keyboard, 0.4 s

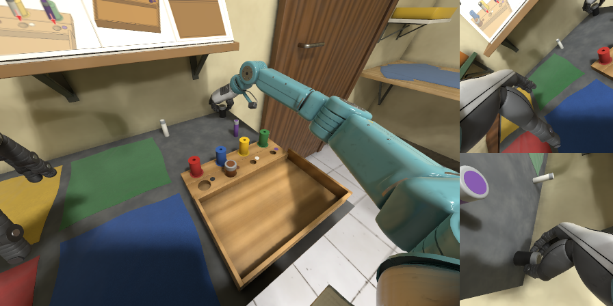R -32 312 631, -1 82 58, -100 0 -2, 26, tips 15 27 124, 21 68 125, 4 68 125. L -239 172 100, 0 100 0, 53 0 -85, 96, tips 15 12 123, 21 -106 124, 4 -106 125. Base. Head -32 42. Camera 360, 0 67 74, 100 0 0

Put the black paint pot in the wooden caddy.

R> a23 r5 s83 q6 x15
